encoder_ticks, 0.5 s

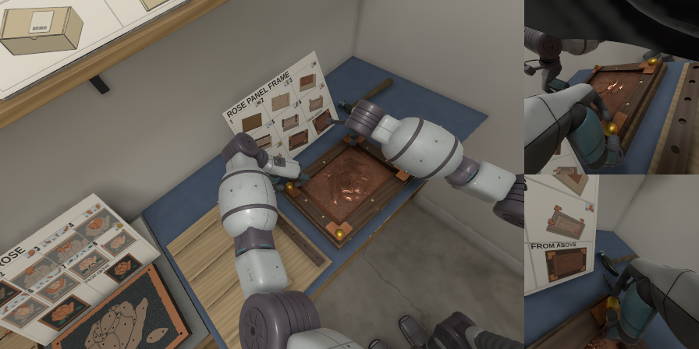R joints 37 10 -26 86 -18 -97 72, 749 -193 846, 3 -3 -100, 58 -81 4, 18, tips 22 31 134, 26 83 135, 9 55 82. L joints 58 23 -45 60 86 -93 -94, 711 133 847, -3 -5 -100, 44 89 -5, 19, tips 26 -30 134, 26 -84 135, 9 -55 82. Torso joints 557. Base. Camera 341 328 1607, 52 -16 -84, -52 -84 -16
2473,2163,1755,3028,1841,947,2862,18,22,31,134,26,83,135,9,55,82,2709,2312,1534,2732,3023,992,981,19,26,-30,134,26,-84,135,9,-55,82,557,0,0,2048

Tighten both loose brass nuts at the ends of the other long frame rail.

2482,2177,1762,3083,1859,909,2820,23,24,27,134,24,90,135,9,54,92,2712,2338,1548,2798,3037,981,1049,23,24,-26,133,25,-90,135,9,-54,92,557,0,0,2048
